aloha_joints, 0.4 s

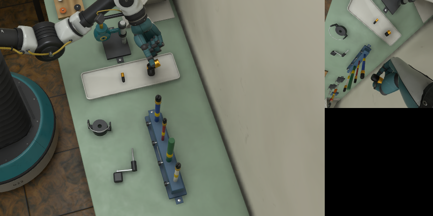R joints 56 10 72 -30 -106 -95, 559 -462 279, -6 -95 -31, 34 28 -90, 9, tips 15 29 124, 16 61 125, 7 44 63, -10 43 56, -22 42 51. Torso joints 305. Base. Camera 155 -1171 1708, 23 36 -91, 88 -47 4
[0.974, 0.171, 1.251, -0.521, -1.850, -1.660, 0.10, 0.015, 0.029, 0.124, 0.016, 0.061, 0.125, 0.007, 0.044, 0.063, -0.010, 0.043, 0.056, -0.022, 0.042, 0.051, 0.305, 0.000, 0.000, 0.000]

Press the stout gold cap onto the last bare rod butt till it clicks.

[0.776, 0.244, 1.498, -0.578, -1.775, -2.209, 0.00, 0.017, 0.042, 0.120, 0.017, 0.050, 0.121, 0.007, 0.045, 0.063, -0.011, 0.043, 0.056, -0.022, 0.042, 0.051, 0.305, 0.000, 0.000, 0.000]
